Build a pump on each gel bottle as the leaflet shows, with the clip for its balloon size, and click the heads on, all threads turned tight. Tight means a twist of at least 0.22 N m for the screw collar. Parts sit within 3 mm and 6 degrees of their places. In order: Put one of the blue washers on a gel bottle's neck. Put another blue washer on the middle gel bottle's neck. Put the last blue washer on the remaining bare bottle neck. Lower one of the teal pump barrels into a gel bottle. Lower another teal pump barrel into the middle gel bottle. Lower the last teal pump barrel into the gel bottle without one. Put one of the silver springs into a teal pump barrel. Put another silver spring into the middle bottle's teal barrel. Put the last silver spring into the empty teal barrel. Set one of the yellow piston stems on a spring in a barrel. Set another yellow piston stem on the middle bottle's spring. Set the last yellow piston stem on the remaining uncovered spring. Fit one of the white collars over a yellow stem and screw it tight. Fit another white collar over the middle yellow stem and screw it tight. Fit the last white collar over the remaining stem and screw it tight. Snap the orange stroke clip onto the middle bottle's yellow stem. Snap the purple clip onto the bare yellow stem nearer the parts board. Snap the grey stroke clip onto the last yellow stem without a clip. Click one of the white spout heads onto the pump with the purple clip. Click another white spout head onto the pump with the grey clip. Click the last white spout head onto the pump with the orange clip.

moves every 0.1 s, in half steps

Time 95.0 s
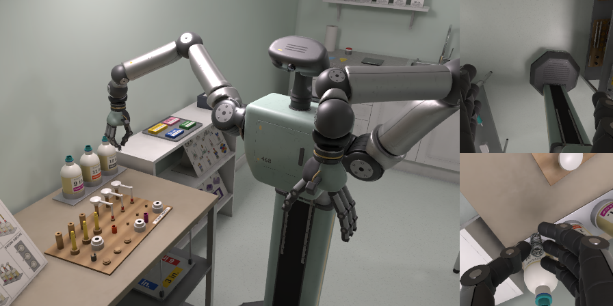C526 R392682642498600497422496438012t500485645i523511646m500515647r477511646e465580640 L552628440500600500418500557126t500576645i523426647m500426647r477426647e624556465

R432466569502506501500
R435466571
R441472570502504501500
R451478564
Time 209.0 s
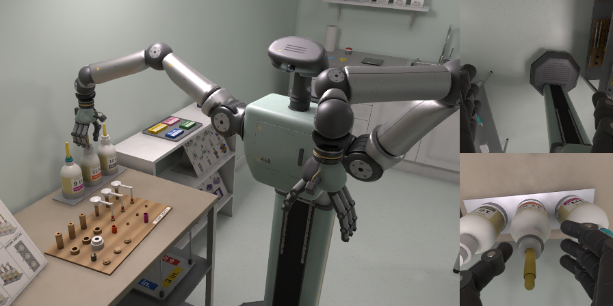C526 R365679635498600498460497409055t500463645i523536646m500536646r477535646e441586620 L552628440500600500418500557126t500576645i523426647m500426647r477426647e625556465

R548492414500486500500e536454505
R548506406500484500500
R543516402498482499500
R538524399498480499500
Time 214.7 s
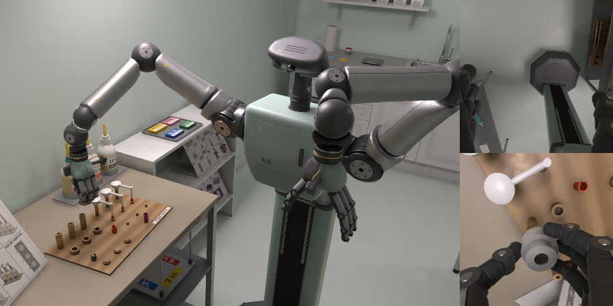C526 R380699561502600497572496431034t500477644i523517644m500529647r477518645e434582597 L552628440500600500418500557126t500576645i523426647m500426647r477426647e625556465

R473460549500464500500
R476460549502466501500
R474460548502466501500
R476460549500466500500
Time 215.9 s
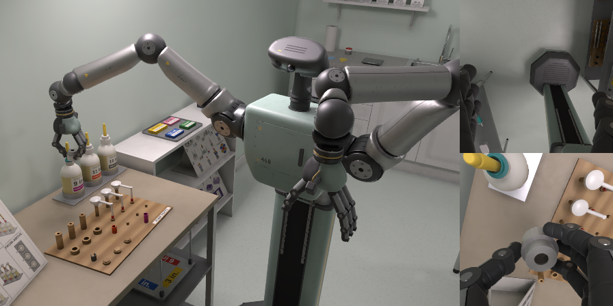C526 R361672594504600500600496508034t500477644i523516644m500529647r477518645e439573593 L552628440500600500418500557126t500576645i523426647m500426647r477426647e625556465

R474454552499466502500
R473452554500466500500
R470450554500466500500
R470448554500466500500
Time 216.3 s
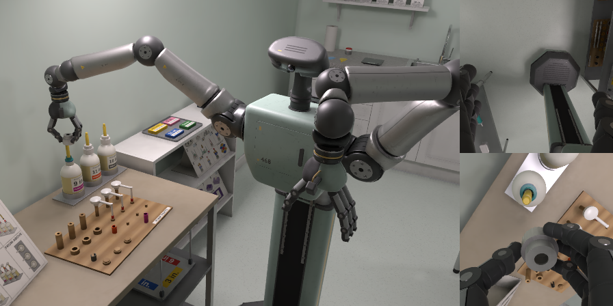C526 R354661606504600501594496534034t500477644i523516644m500529647r477518645e437575592 L552628440500600500418500557126t500576645i523426647m500426647r477426647e625556465

R470446554502468501500
R476454544502478501500i500497499m500479493r500494498
R484468532
R494482518
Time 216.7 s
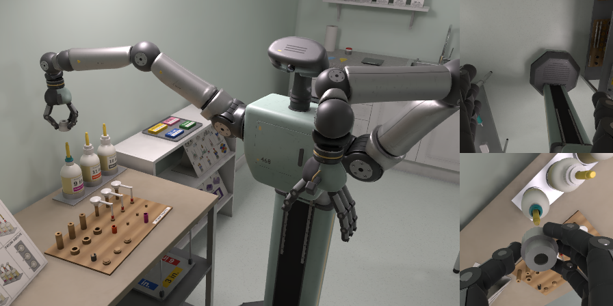C526 R349653614504600502588496546034t500476644i523516644m500529647r477518645e434580593 L552628440500600500418500557126t500576645i523426647m500426647r477426647e625556465

R500492507
R502496501499500502500
hold
hold
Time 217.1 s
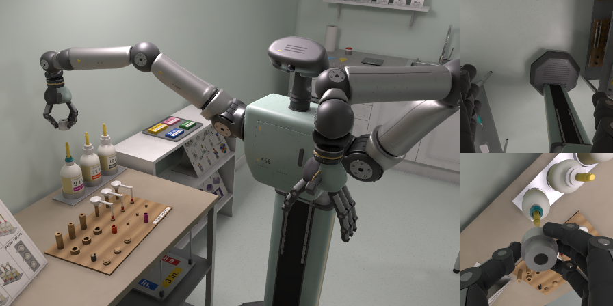C526 R348653615503600502588496546034t500476644i523516644m500529647r477518645e434581594 L552628440500600500418500557126t500576645i523426647m500426647r477426647e625556465

R504510500501500498500
R504526500502500497500
R502550501
R503570502
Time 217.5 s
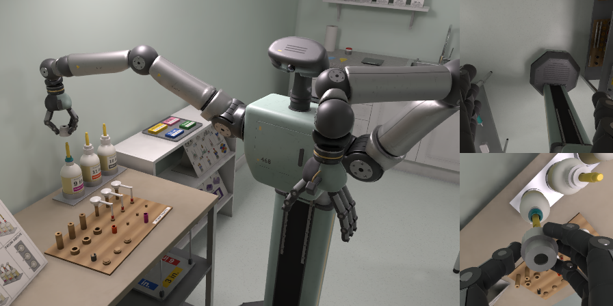C526 R348661615505600503588494546034t500476644i523516644m500529647r477518645e432583594 L552628440500600500418500557126t500576645i523426647m500426647r477426647e625556465

R504576500
R504568500
R504552500
R503528499
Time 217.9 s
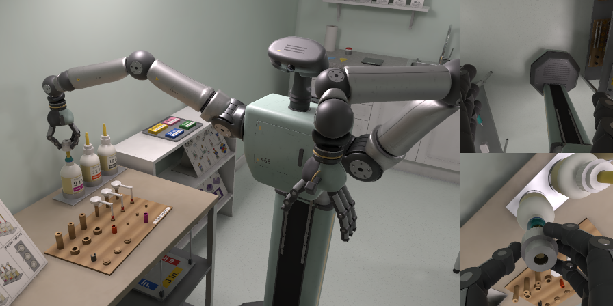C526 R348674615505600502588494546034t500476644i523516644m500529647r477518645e430588595 L552628440500600500418500557126t500576645i523426647m500426647r477426647e625556465

R504514500
hold
hold
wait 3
R504496500t500517495i500497499r500495499
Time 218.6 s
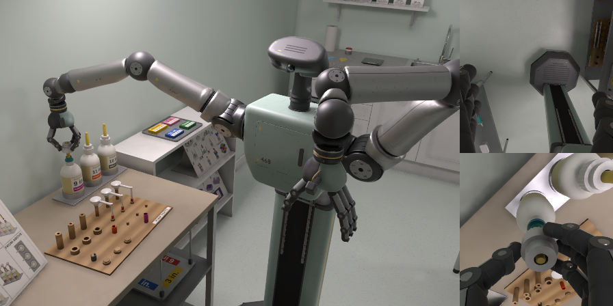C526 R349676615505600502588494546034t500476644i523516644m500529647r477518645e430589595 L552628440500600500418500557126t500576645i523426647m500426647r477426647e625556465

hold
hold
hold
R503508502
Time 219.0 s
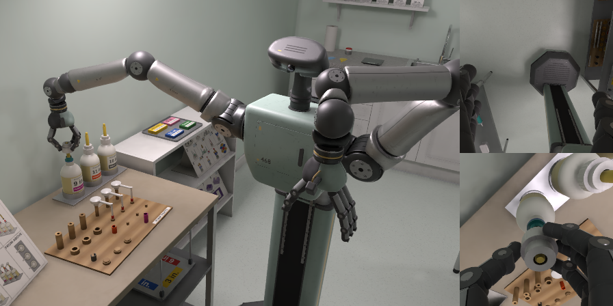C526 R349676615505600503588494546034t500476645i523516644m500528647r477518645e430589595 L552628440500600500418500557126t500576645i523426647m500426647r477426647e625556465

R503518502
R503528502
R503534502
R503534502
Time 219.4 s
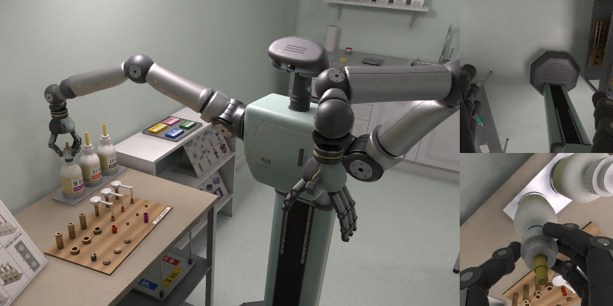C526 R349684615505600503588494546034t500476645i523516644m500528647r477518645e428591596 L552628440500600500418500557126t500576645i523426647m500426647r477426647e625556465

R504526500
R503516499
R503512499
R503506502
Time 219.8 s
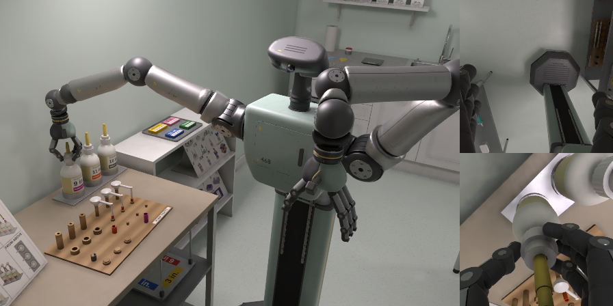C526 R349688615505600503588494546034t500476645i523516644m500529647r477518645e427594596 L552628440500600500418500557126t500576645i523426647m500426647r477426647e625556465

R504500500
hold
hold
R503500502500546500500
R502500504500592500500
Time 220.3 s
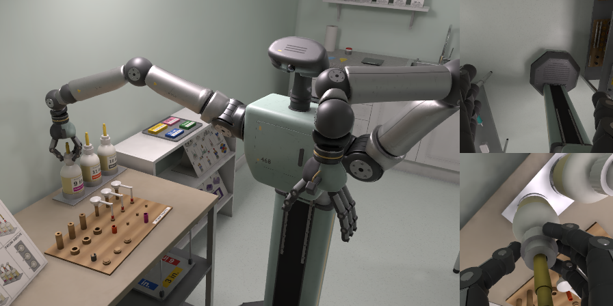C526 R349688615505600502594494534034t500476645i523516644m500528647r477518645e427595597 L552628440500600500418500557126t500576645i523426647m500426647r477426647e625556465

R502500504498608499500
R502500504498608499500
R504500505500608500500
R504500505500610500500
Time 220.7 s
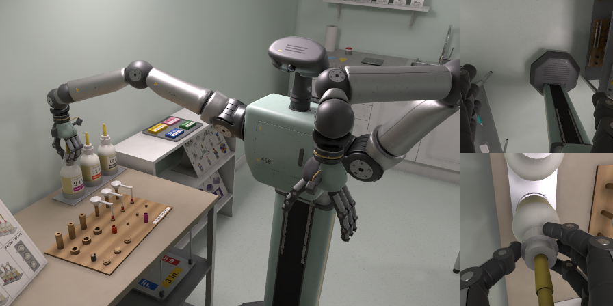C526 R349688616505600497589495455034t500476645i523516644m500529647r477518645e427598601 L552628440500600500418500557126t500576645i523426647m500426647r477426647e625556465

R504500505500608500500
R504500505501608498500
R505500503499608497500
R505500503498610499500
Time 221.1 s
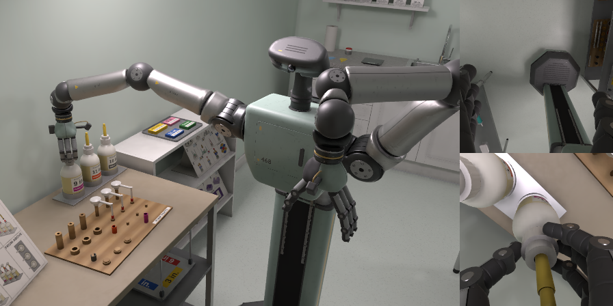C526 R349688616502600495528495404034t500477645i523516644m500529647r477518646e427601604 L552628440500600500418500557126t500576645i523426647m500426647r477426647e625556465

R505500503500610500500
R505500503500610500500
R505500503500608500500
R505500503498608499500
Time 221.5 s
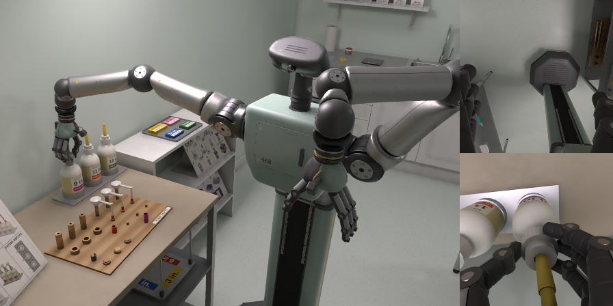C526 R350688616497600496449495414034t500477645i523516644m500529647r477518646e428604609 L552628439500600500418500557126t500576645i523426647m500426647r477426647e624556465

R506500501498608499500
R506500501500610500500e505496512
R504500500500610500500
R503500502500602500500t500513496i500498499m500483495r500496499e499496497
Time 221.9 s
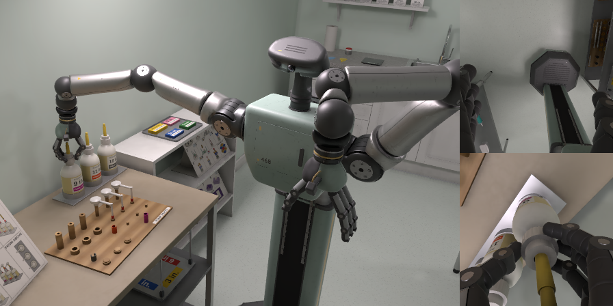C526 R350688615494600499402494479034t500477645i523516644m500529647r477518645e429605612 L552628440500600500418500557126t500576645i523426647m500426647r477426647e625556465

R502500504498562499500t500504499i500499500m500494499r500499500
R504498505t500499500i500501500m500501500r500501500
R504500505500502500500
R504500505502490501500i500501500m500501500r500501500
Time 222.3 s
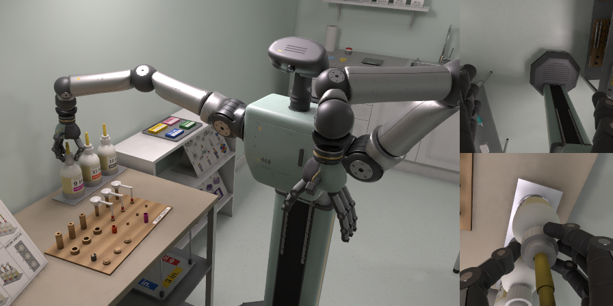C526 R350688615495600500400495505038t500475645i523517644m500531647r477519646e429604612 L552628439500600500418500557126t500576645i523426647m500426647r477426647e625556465

R503498506501450498500t500499500i500502500r500502500
R502498508501408498500t500497500i500504500m500503500r500504500
R500498504503390499500t500493500i500510501m500507500r500510501
R501498503504384498500t500491500i500514501m500508500r500512501
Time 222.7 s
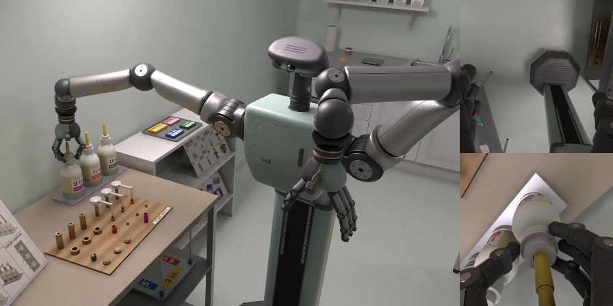C526 R350689616497600498413496451044t500472645i523523645m500534647r477523646e429602609 L552628440500600500418500557126t500576645i523426647m500426647r477426647e625556465

R502496501504382498500t500493500m500505500
R503496499503382499500t500496500i500506501m500501500
R501498498503386499500i500501501m500498500r500503500
R501498498504388500500m500497500
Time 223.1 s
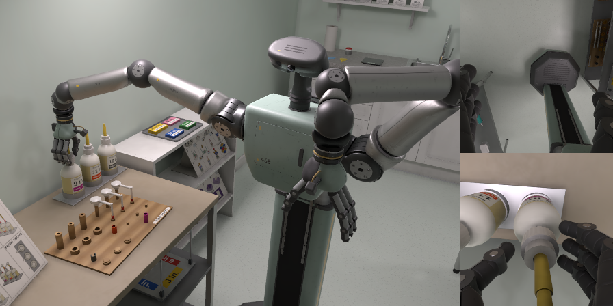C526 R350688616500600499484499401054t500466645i523534646m500538647r477532647e428598604 L552628440500600500418500557126t500576645i523426647m500426647r477426647e625556465

R503498499503384502500m500497500
R503496499499386502500m500497500
R502496501499386502500m500497500
R502498501501388503500
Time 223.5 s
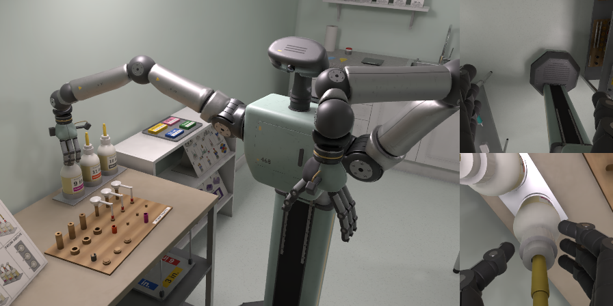C526 R349689616500600500566500425051t500465645i523533647m500534647r477533646e429593602 L552628440500600500418500557126t500576645i523426647m500426647r477426647e625556465

R503498499501388503500
R503496499500386500500t500502500i500498500m500498500r500498500
R503496499500384500500t500505500i500495500m500495500r500495500
R503498499501394503500t500509500i500492500m500492500r500492500
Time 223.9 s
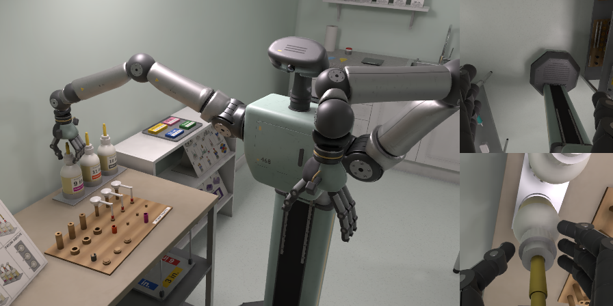C526 R349688616501600500600499502047t500467645i523531647m500532647r477531647e429591598 L552628440500600500418500557126t500576645i523426647m500426647r477426647e625556465

R503498499499434502500t500511500i500490500m500489500r500490500
R503496499500478500500t500512500i500489500m500488500r500489500
Rt500503499i500499500m500497499r500499500
Rt500510496i500498499m500493497r500498499
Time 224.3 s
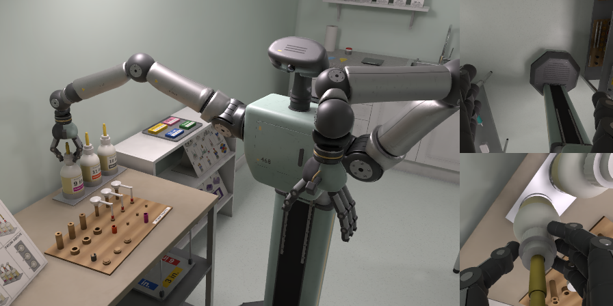C526 R349688616500600501595500532037t500473646i523521647m500528648r477521647e429591597 L552628440500600500418500557126t500576645i523426647m500426647r477426647e625556465

R503498502499510502500t500518493i500496498m500488496r500496498
R503498502499550502500t500520492i500493497m500486495r500493497
R505496503498594499500t500516494i500496498m500486496r500496498
R505496503498612499500t500518494i500497499m500484496r500496499
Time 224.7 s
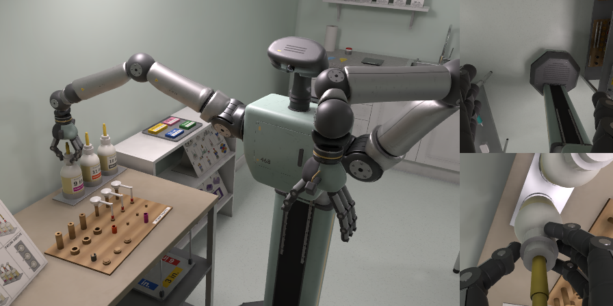C526 R349689616500600500600500496035t500476644i523517644m500529647r477519645e429591599 L552628440500600500418500557126t500576645i523426647m500426647r477426647e625556465

R506496501500618500500m500483496r500497499
R506496501500616500500t500520493i500496499m500481495r500494499
R506496501500616500500
R506496501499616497500e495516504
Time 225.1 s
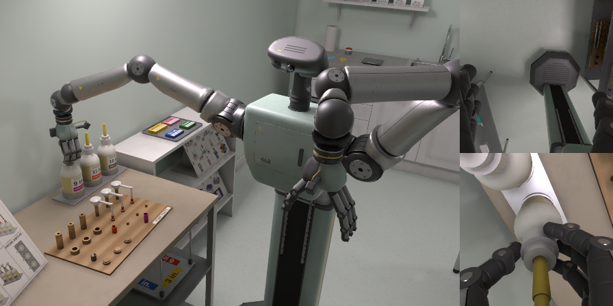C526 R349689616500600500559500419035t500476644i523516644m500529647r477518645e429594603 L552628440500600500418500557126t500576645i523426647m500426647r477426647e625556465

R504496500498614499500
R504496500500616500500
R504496500500616500500
R503496499500618500500
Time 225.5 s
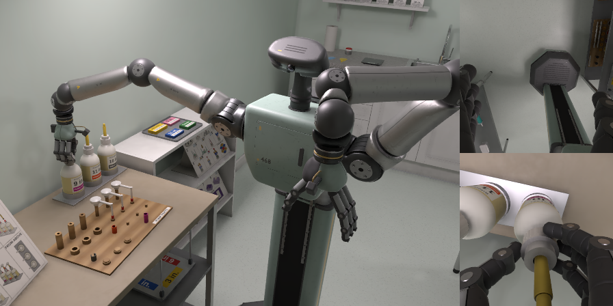C526 R350689616500600500475500403035t500476644i523516644m500529647r477518645e428598604 L552628440500600500418500557126t500576645i523426647m500426647r477426647e625556465

R503496499500616500500
R503496499498614499500
R502496501498616499500
R502496501500616500500
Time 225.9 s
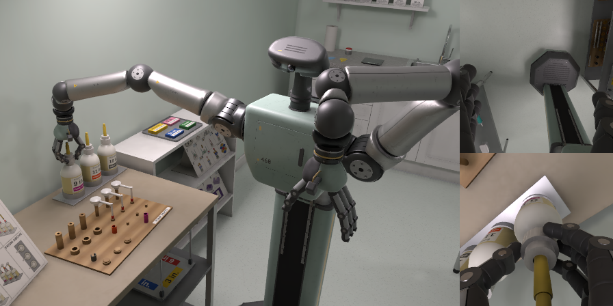C526 R350689616500600499410500457035t500476644i523516644m500529647r477518645e427603605 L552628440500600500418500557126t500576645i523426647m500426647r477426647e625556465

R501496503501608498500t500514496i500498500m500485497r500496499
R501496503500566500500t500505499i500499500m500495499r500499500
Rt500500499i500501500m500501500r500501500
Rt500500499
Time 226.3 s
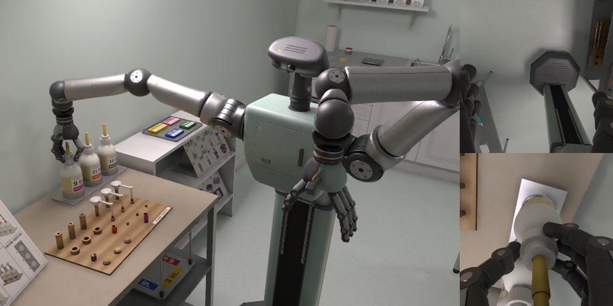C526 R350689615500600499400500507037t500474645i523516645m500530647r477518645e426606604 L552628439500600500418500557126t500576645i523426647m500426647r477426647e625556465

R501496505502488501500i500502500m500501500r500501500
R501496505502446501500t500500499i500502500m500501500r500502500
R502496504502410501500t500498500i500504500m500503500r500504500
R503496502502420501500t500494501i500511501m500506500r500510501
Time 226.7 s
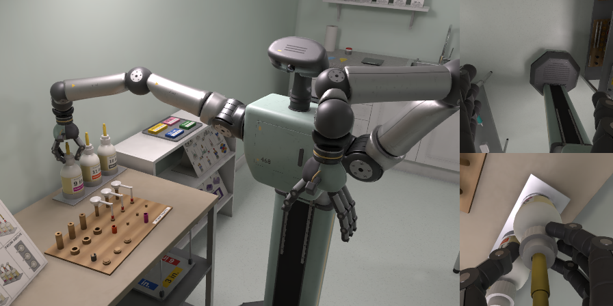C526 R350689616500600500404501471041t500473644i523520645m500531647r477520645e426604604 L552628440500600500418500557126t500576645i523426647m500426647r477426647e625556465

R503496502500446500500t500491501i500515501m500506500r500511501
R502496501500458500500t500493500i500512501m500503499r500509501
R502498501499462502500t500496500i500506501m500500499r500506501
R503498499499462502500m500498500r500503500
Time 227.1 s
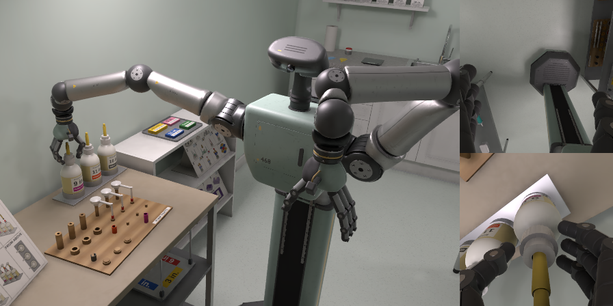C526 R350689616500600500421500439052t500466645i523533646m500536646r477531647e427602604 L552628440500600500418500557126t500576645i523426647m500426647r477426647e625556465

R504496500502456501500m500498500
R504496500502428501500m500498500r500501500
R502498501500400500500
R502496501501388503500
